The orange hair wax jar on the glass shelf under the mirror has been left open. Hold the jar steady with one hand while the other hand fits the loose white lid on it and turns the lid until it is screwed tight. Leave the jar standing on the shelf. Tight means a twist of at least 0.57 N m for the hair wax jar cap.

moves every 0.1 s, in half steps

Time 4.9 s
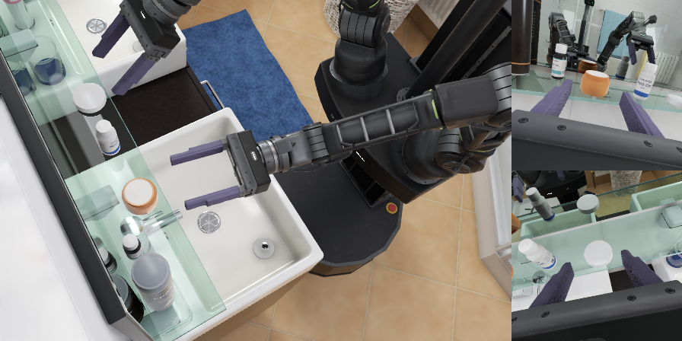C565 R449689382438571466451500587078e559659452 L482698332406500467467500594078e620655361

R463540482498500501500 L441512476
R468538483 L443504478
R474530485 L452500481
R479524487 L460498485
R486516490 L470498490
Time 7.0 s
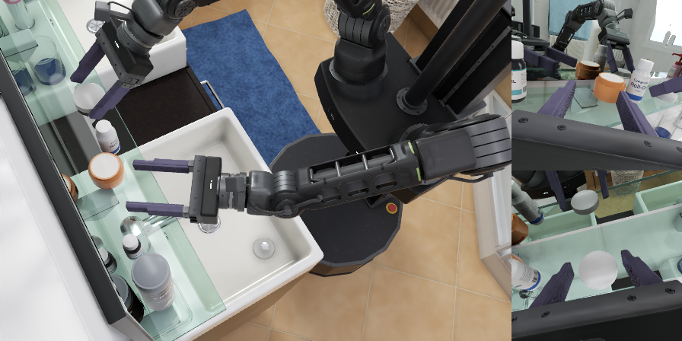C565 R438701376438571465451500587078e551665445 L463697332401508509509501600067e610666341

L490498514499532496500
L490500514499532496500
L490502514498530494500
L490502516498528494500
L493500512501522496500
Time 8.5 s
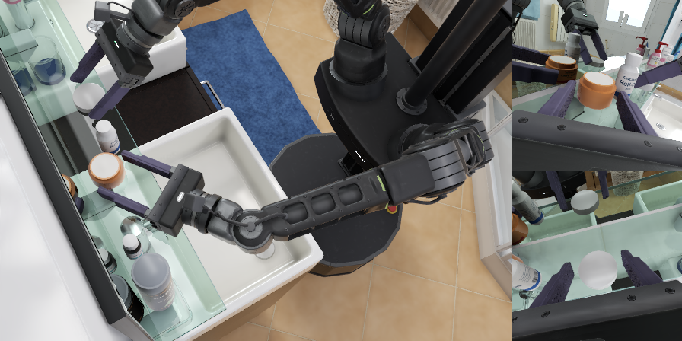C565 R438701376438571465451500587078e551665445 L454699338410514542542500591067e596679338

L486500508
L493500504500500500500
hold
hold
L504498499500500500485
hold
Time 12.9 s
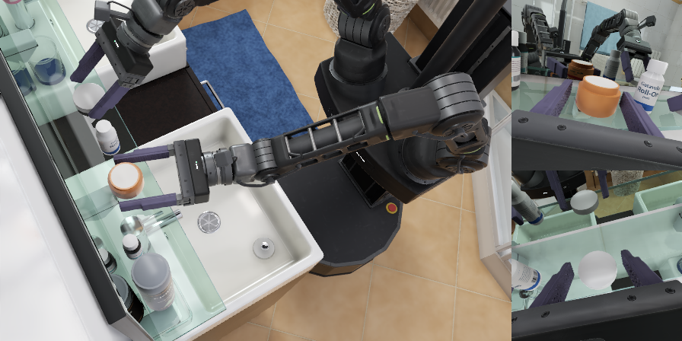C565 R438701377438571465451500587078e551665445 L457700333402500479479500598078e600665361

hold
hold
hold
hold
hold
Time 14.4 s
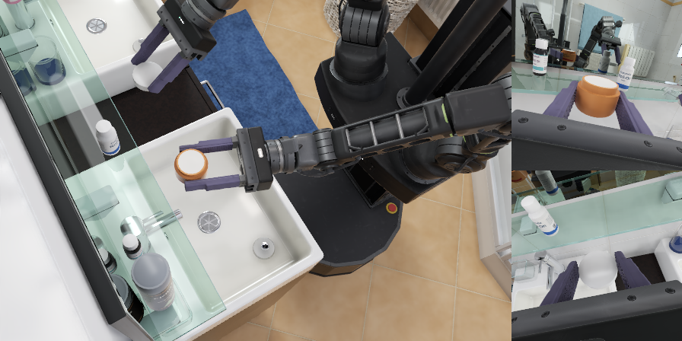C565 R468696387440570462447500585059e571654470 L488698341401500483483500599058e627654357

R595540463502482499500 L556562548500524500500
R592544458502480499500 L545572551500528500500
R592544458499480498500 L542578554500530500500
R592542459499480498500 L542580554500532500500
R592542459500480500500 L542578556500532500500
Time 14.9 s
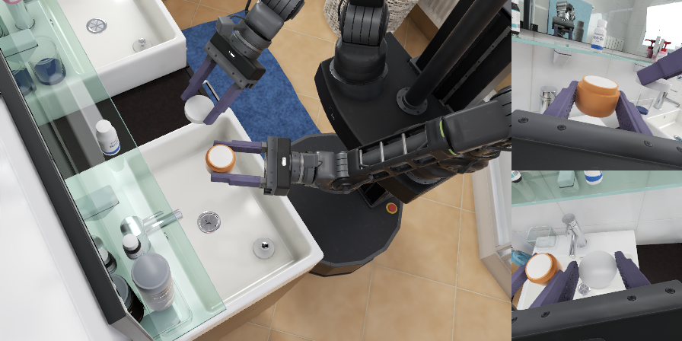C565 R493708375447570452433500574059e576654478 L500718354400500508508500600058e625656352

R592544459500480500500 L542578554500532500500
R585552464499484498500 L539578553500530500500
R571562472499488498500 L539574551500530500500e436528494
R551560482500492500500 L534560542500524500500e447528491
R533546492500496500500 L523540528500516500500e469522482
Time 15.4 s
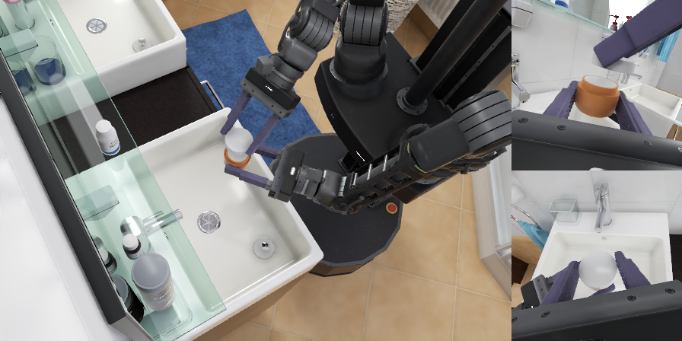C565 R513724367454570446424500565059e577654478 L510738368406500533533500594058e611662350

R518526499 L513522517500510500500e486516481
R507510502
hold
R501498502 L502498501
hold
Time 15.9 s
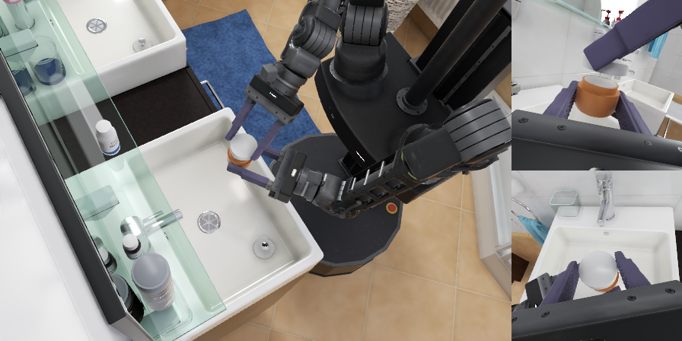C565 R515727366455571446423500564059e577654478 L512741370407500538538500593058e610663347

hold
hold
R501498502
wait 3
R498510499506500494500
R494520495515500489500
R494520495515500489500
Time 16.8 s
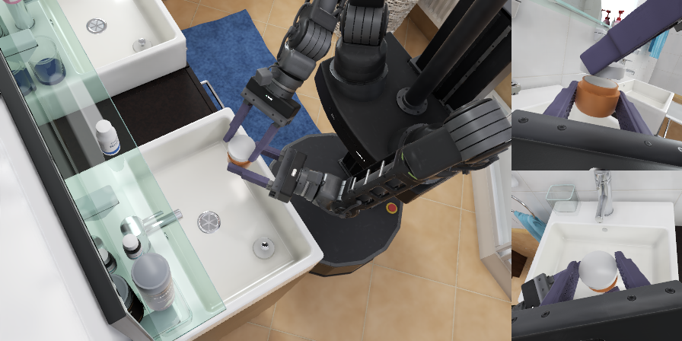C565 R514730366458575450423500564059e576654474 L512741370407500537537500593058e610663347

R499514498510500491500
R504508501505500494500
R505504503
R506502505
R506502506
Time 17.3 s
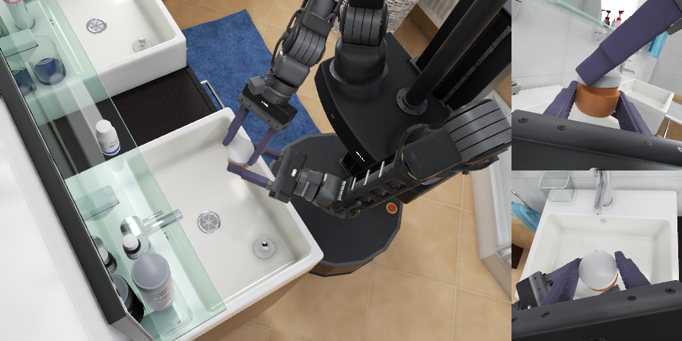C565 R514732366461580454424500564059e574653471 L512741370407500538538500593058e610663347

R506500506499500502500
R506500506495500504500
R504500505492500507500
R503502503490500509500
R502502501490500509500
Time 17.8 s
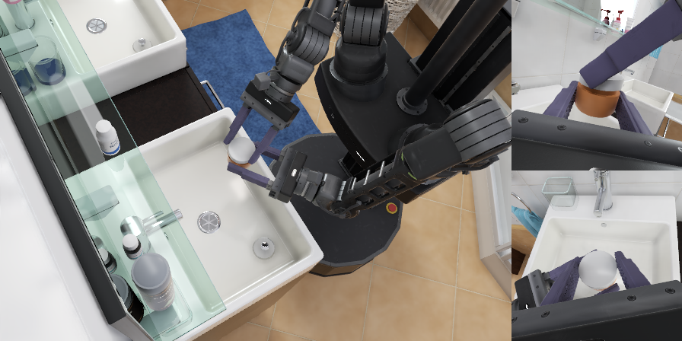C565 R514733367457575449424500564059e576654475 L512741370407500538538500593058e610663347

R502502501492500507500
R502502499495500504500
R502502499
hold
hold
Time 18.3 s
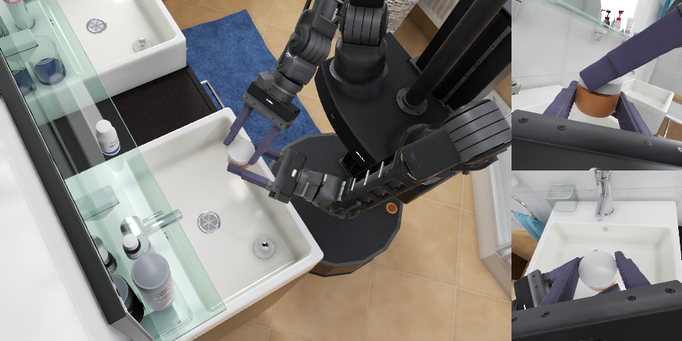C565 R514734366455571446423500564059e576654476 L512741369407500538538500593058e609664347

R502500501499500502515
hold
R501500502500500500500
hold
hold
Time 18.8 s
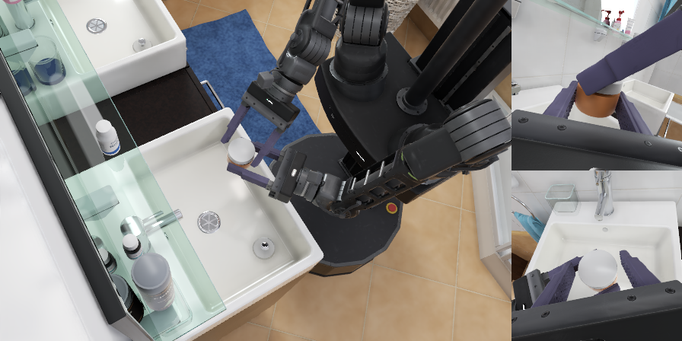C565 R514734367455571446423500564074e576654476 L512741370407500537537500593058e610663347

hold
R502498501502498499500
R502500501507494496500
R502502501512490492500
R502502501517478488500
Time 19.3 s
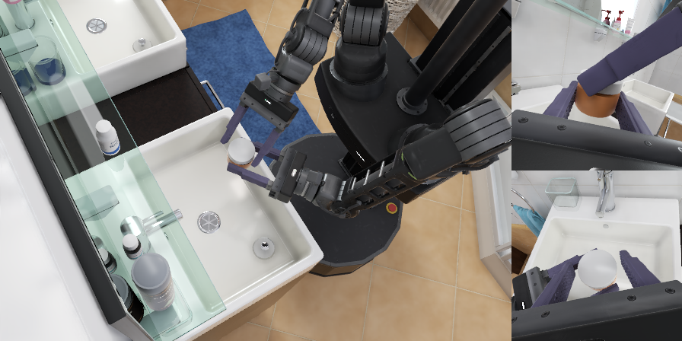C565 R514734367459575447421500561074e575654475 L512741370407500537537500593058e610663347

R504502501521468487500
R506502500525456486500
R509502501529442487500
R509500501533428490500
R509500501539412497500e457514415
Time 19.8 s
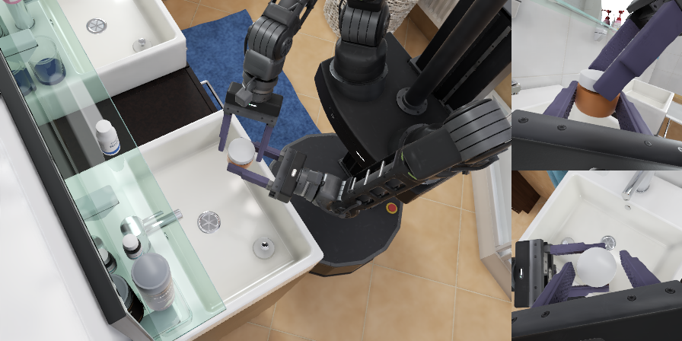C565 R515735367492590458402499518074e569655463 L512741370407500537537500593058e610663347

R506502505540400502500
R506502505540396509500
R502500508534396515500
R502500506527398519500
R501498504518398519500
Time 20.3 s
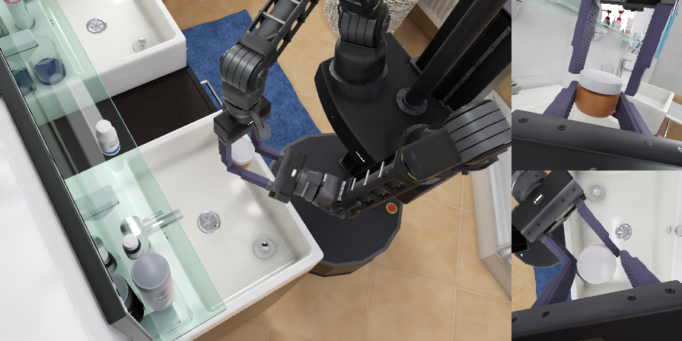C565 R516735368506600493430500429074e559661443 L512741369407500537537500593058e610663347

R501498502509398516500
R499498502503400511500
R501500504502408506500
R503500503501424502500
R502500501500446500500
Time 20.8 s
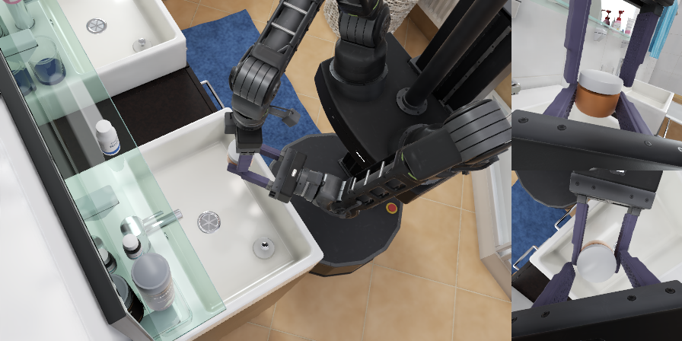C565 R516735368500600500511500401074e558662442 L512741369407500538538500593058e610663347

R501498502500466500500
R501498502
hold
hold
R502498501500500500474
hold
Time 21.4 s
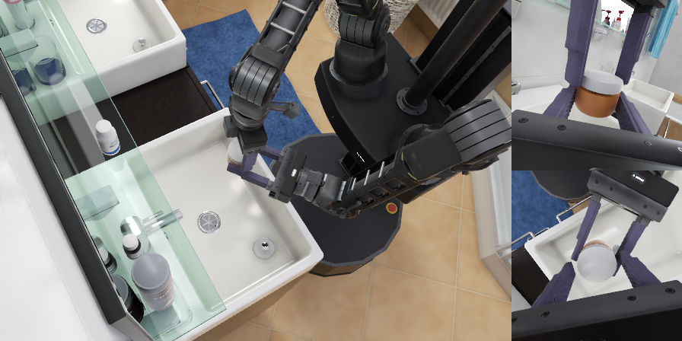C565 R516735368500600500526500403074e557662442 L512741369407500538538500593058e610663347

hold
hold
hold
hold
hold
hold
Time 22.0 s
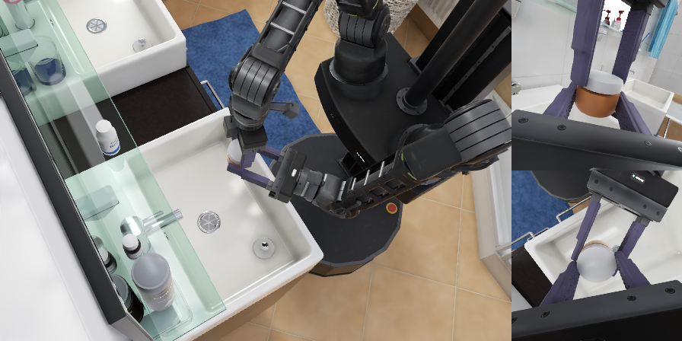C565 R516735368500600500526500403059e557662442 L512741370407500538538500593058e610663347

R502500501500508500500
R502500501500528500500
R502500501500554500500
R502498501500582500500e514494492
R502498501500600500500
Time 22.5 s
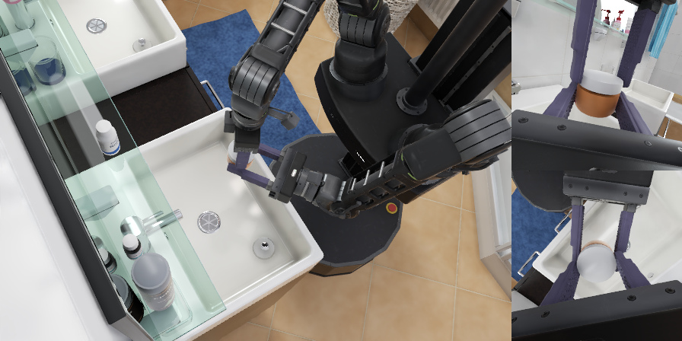C565 R516735368500600500487500401059e559661441 L512741370407500538538500593058e610663347

R502500501500606500500
R502500501500608500500
R501500502500608500500
R500500500500606500500
R500500500501608502500
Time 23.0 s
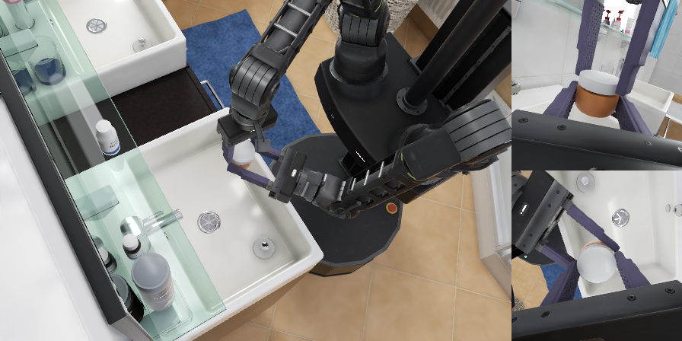C565 R516735368501600500413500450059e562660439 L512741369407500538538500593058e609663347

R502500501501608502500
R502500501500608500500
R501500502500608500500e519498486
R501498502500606500500
R502498501501606502500
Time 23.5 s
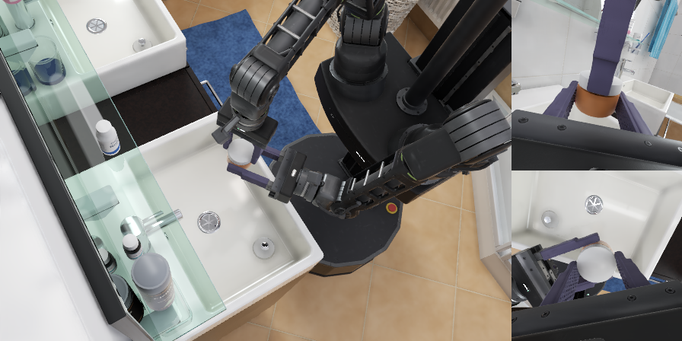C565 R516735368501600500418501557059e566660436 L512741369407500538538500593058e610663347

R502500501501608502500
R501500502500608500500
R501500502500608500500
R501498502500608500500
R502500501500606500500
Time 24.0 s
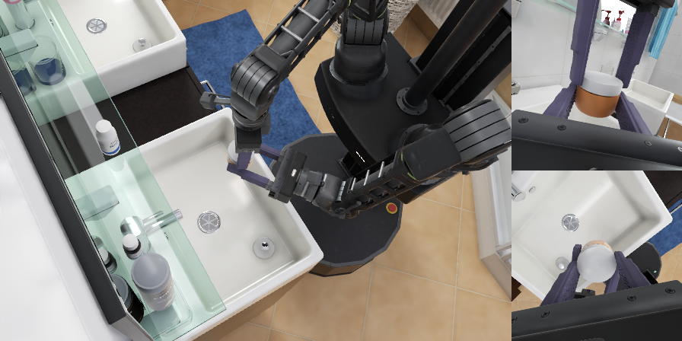C565 R516735368500600500507500600059e570659433 L512741370407500538538500593058e610663347

R502500501501604502500
R501500502501600502500e521502479
R501500502500592500500
R501498502500578500500
R501498502500564500500
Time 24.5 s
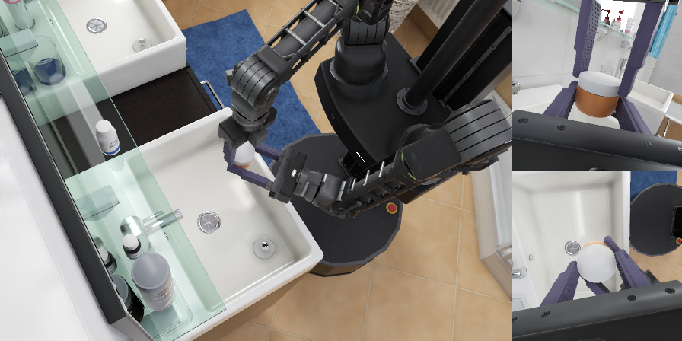C565 R516736368500600500578500563059e574659429 L512741370407500538538500593058e610663347

R502498501500550500500
R502500501500538500500
R502500499500530500500
R500498500500522500500
hold
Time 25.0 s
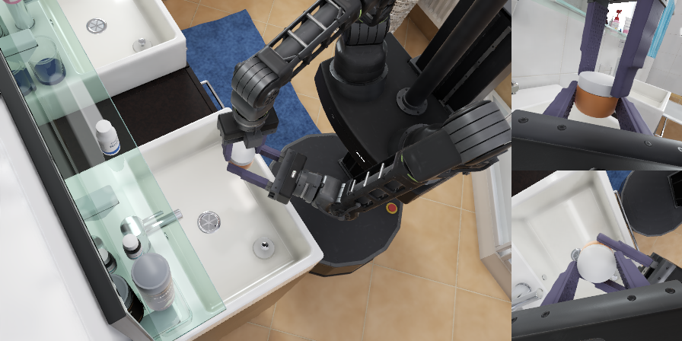C565 R516736368500600500595500530058e576660427 L512741370408500540540500592059e610664347

hold
R501498502500518500500
R501498502500530500500
R501498502500530500500
R501498502500526500500
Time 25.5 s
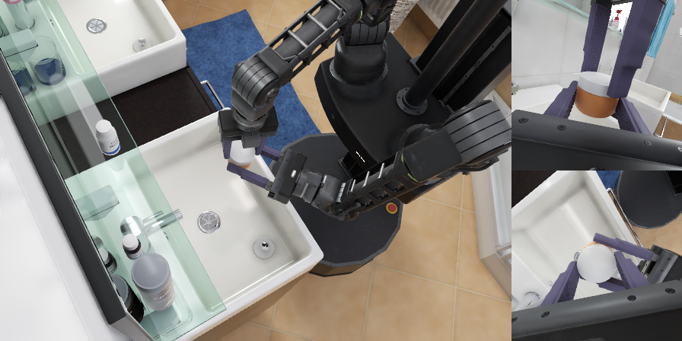C565 R516736368500600500599500515058e577660427 L512741370408500540540500592058e610664347

R500498500498522501500
R500498500499518502500
hold
R499500502500508500500
R499498502500508500500
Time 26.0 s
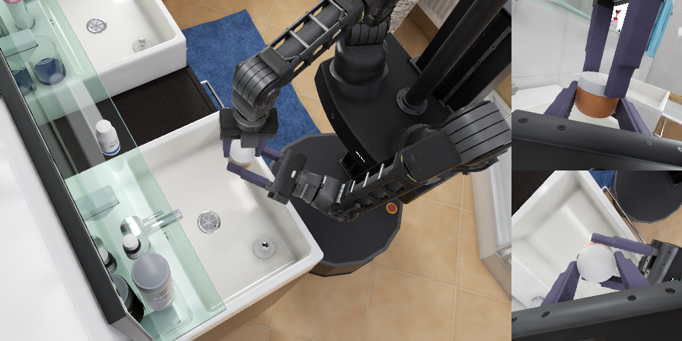C565 R516736368500600500600500507058e577660426 L512741370409500540540500591057e609664347

hold
R500498500500508500520
hold
hold
hold
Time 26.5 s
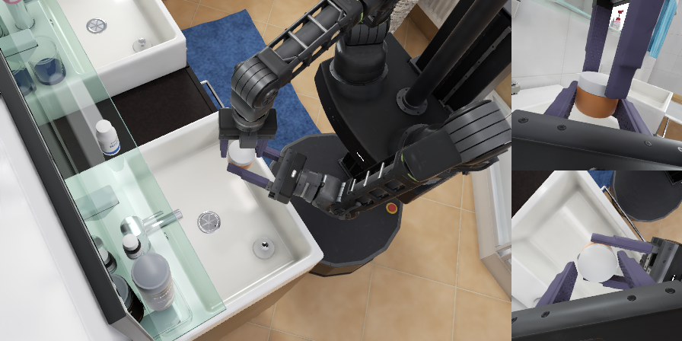C565 R516736368500600500600500504071e577660426 L512741369407500538538500593057e610664347

hold
hold
R501496504499500502500
R501484504495500504500
R501472510494500506500
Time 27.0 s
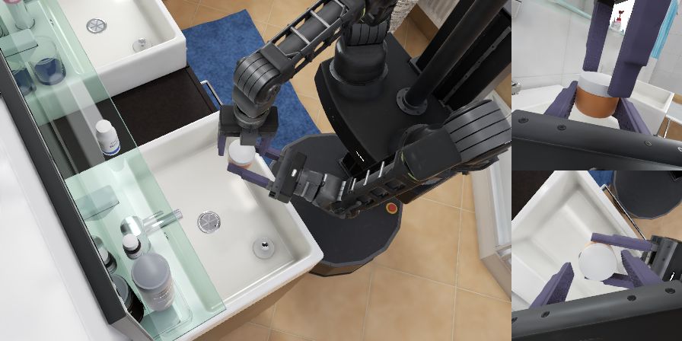C565 R515734368498600498600502503078e578659427 L512741369407500538538500593057e610663347

R499472538492500507500
R500476569492500507500 L501496502
R498484590494500506500 L494486495500496500500
R499494601495500506500e511476603 L487472485500490500500
R501498600495500504500 L474450470500482500500
